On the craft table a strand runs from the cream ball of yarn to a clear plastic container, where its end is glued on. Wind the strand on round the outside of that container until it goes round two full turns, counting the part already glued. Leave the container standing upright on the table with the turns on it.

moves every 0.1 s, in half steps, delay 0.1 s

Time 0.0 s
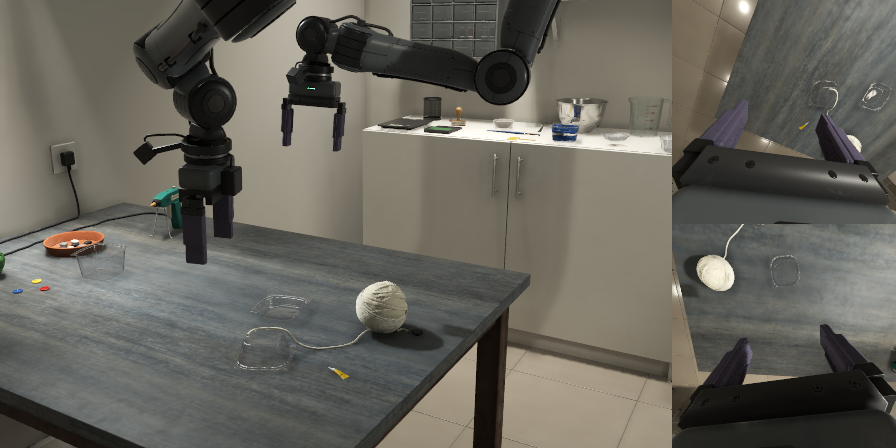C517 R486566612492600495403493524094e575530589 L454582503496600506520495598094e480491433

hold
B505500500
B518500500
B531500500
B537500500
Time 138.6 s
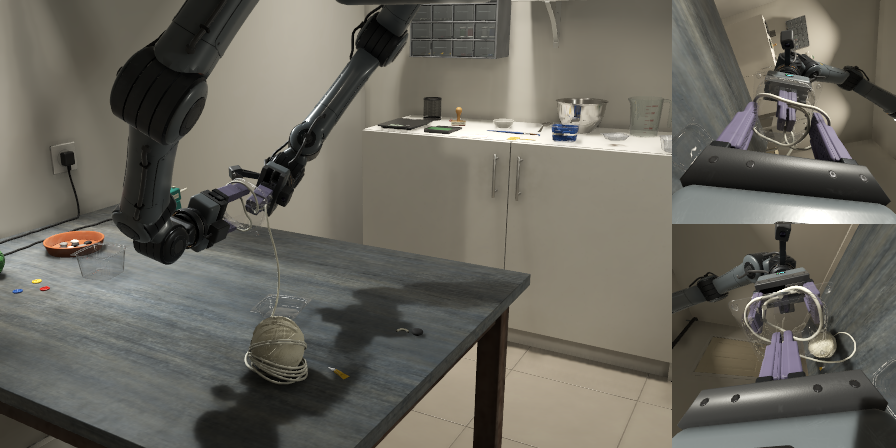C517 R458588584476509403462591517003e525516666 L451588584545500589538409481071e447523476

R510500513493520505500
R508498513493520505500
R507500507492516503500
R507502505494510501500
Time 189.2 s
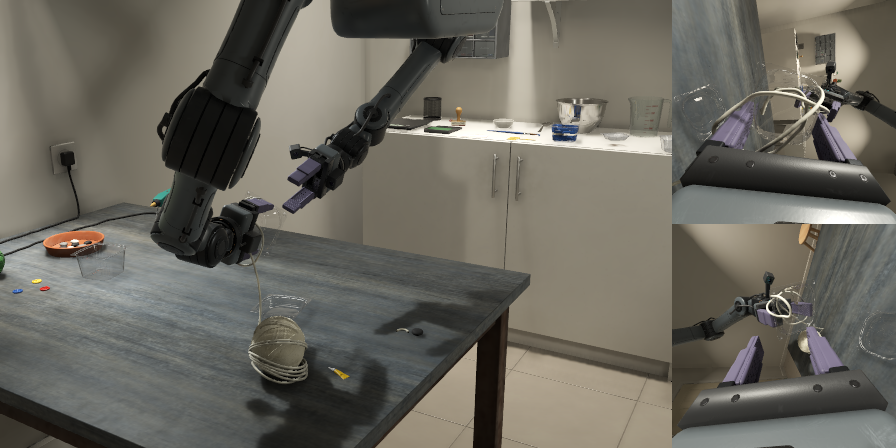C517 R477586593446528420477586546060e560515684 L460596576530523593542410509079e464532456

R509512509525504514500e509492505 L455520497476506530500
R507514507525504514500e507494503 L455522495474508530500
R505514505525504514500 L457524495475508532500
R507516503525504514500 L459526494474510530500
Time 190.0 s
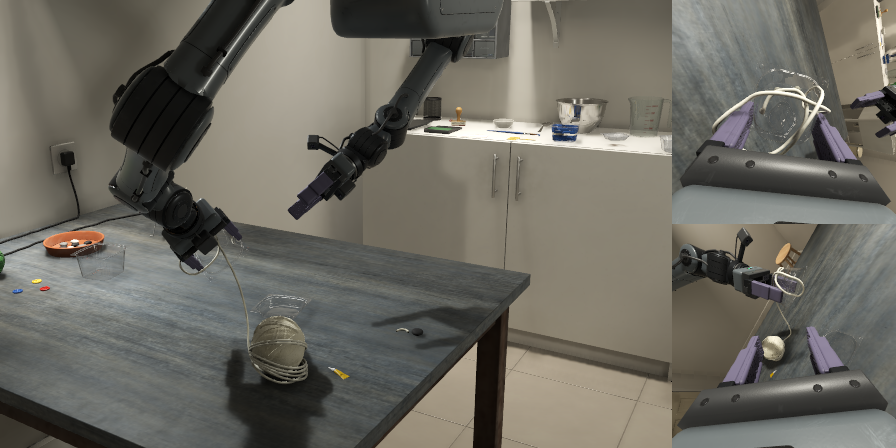C517 R479592595435541436465558573060e564516684 L442607573522565573578444527079e451528459

R495524497526502510500 L463534494474516526500
R495526495526502510500 L464538491473516524500
R491528493526502510500 L464540489473518522500
R489530492528500508500 L466542487471518523500
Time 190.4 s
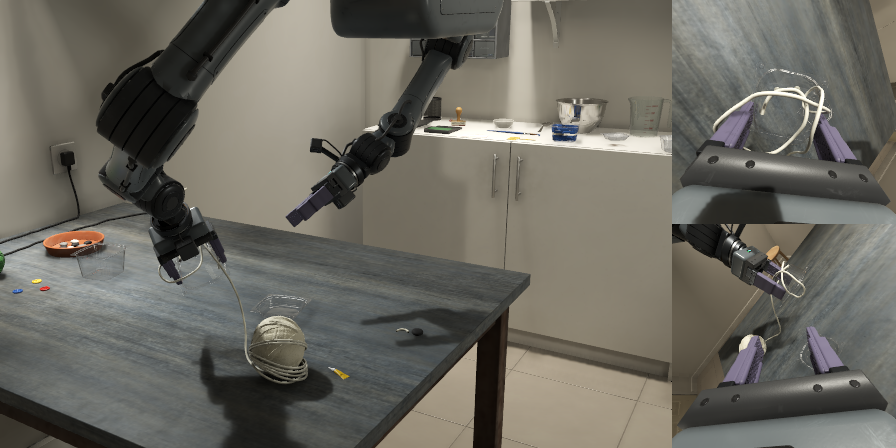C517 R477599593430548447462538585060e562521680 L433616571514584553592469525079e444529468

R486530490528500508500 L466542487471518523500
R486530488526500508500 L468542489471520521500
R486534486525500506500 L470544489471520519500
R484532486527500506500 L470544489472518517500
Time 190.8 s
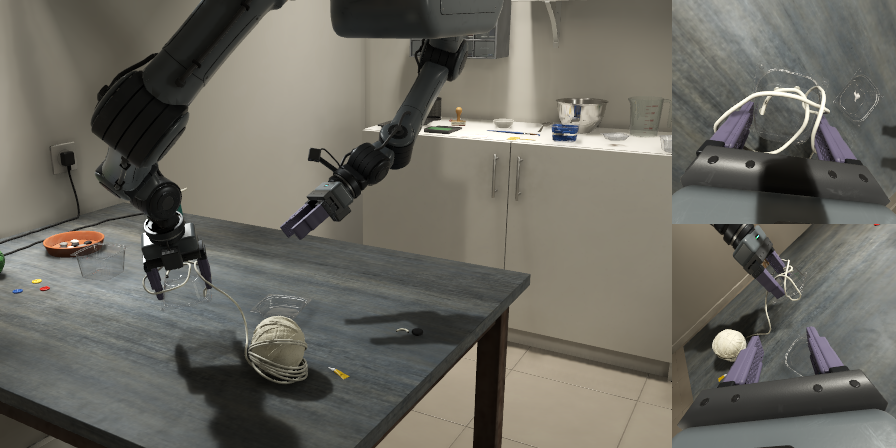C517 R474606591427554457460517590060e558528675 L425626568506595531598489515079e439531479

R484530486523500504500 L474540490476516514500
R486524488519500503500 L480534489480514511500
R491518491515500504500 L485526492483512507500
R493514493509500503500e486512488 L491518495488508504500
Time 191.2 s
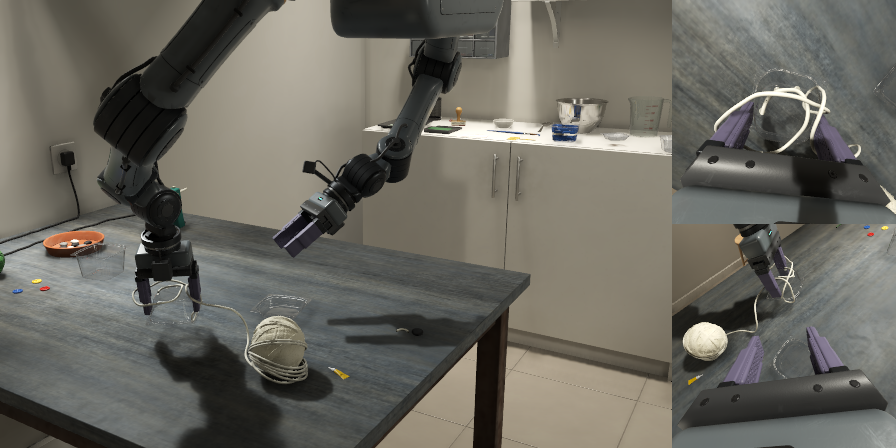C517 R471611588426557465460503591060e555532671 L421633566501599517600498506079e437532487

R495506497504500501500 L496508499494504503500
R498500500
hold
hold
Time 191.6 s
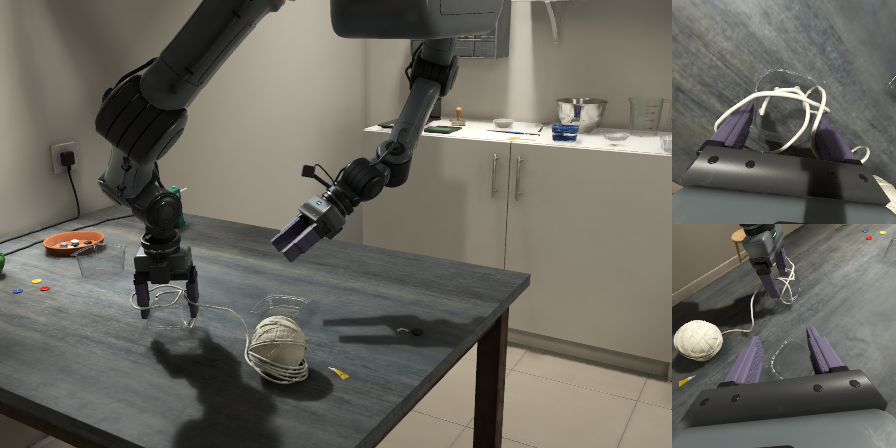C517 R470612588425557467460500591060e553534669 L420635565500599512600500503079e436533491

L500502500
L500506500500498502500
L506508501
L510510500
L514510500
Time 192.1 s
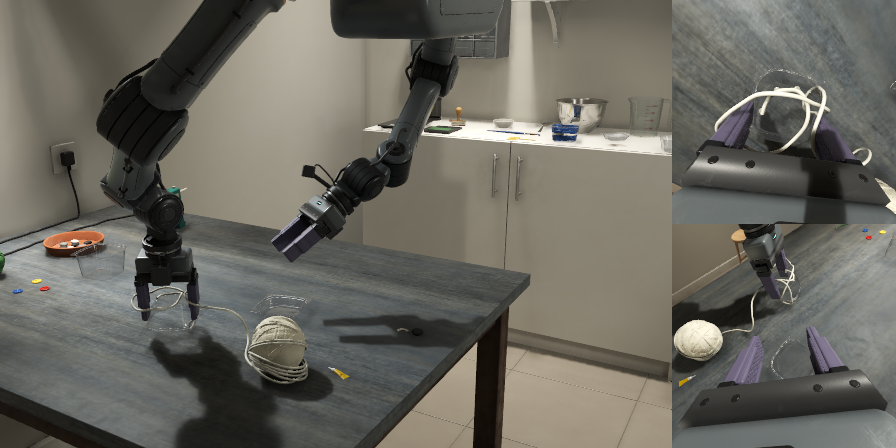C517 R471612588425557467460500591060e553534669 L420636565499599512600501504079e437533491

L516512499
L516514501e514510496
L516516499
L514514500
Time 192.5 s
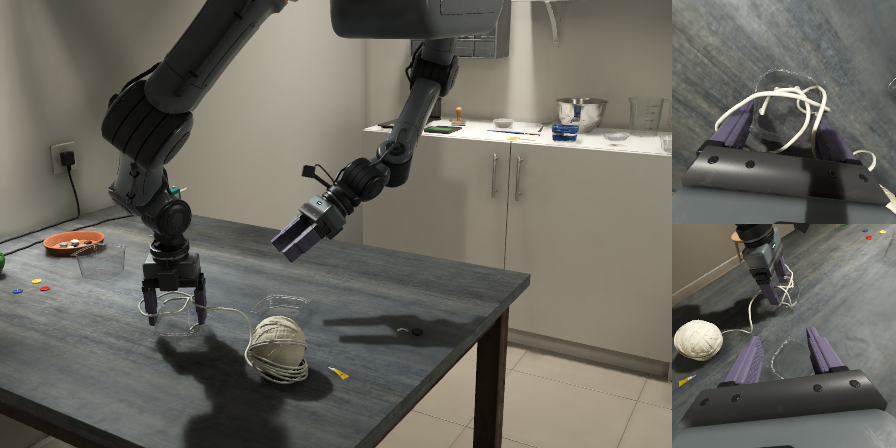C517 R471612588425557467460500591060e553534669 L424639566499599513600501504079e439535491

L508512501
L506508499
L504506499
L504504499
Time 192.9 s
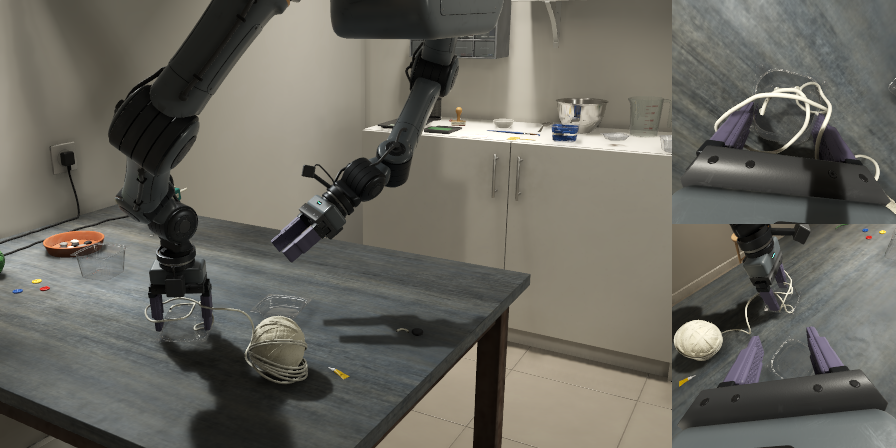C517 R471612588425557467460500591060e553534669 L426642565499599513600501504079e440536491

L502504500
L502504500
hold
hold
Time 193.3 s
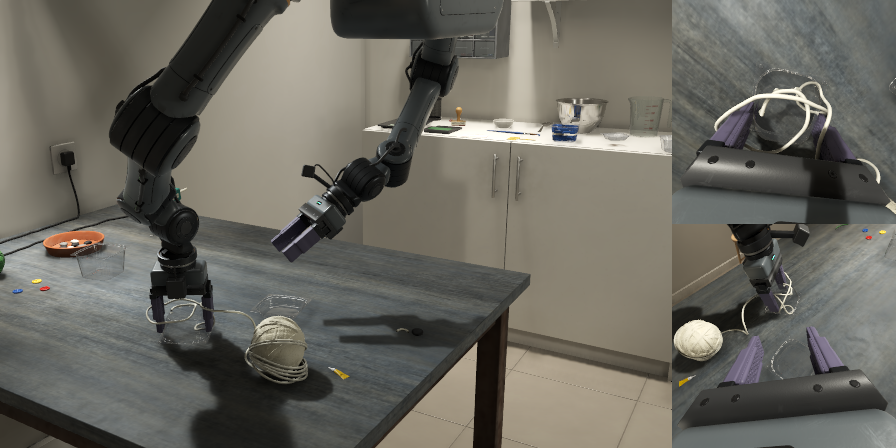C517 R470612588425557467460500591060e553534669 L426642565499599513600500504079e440536491

L502502500500502500507
hold
hold
hold
hold
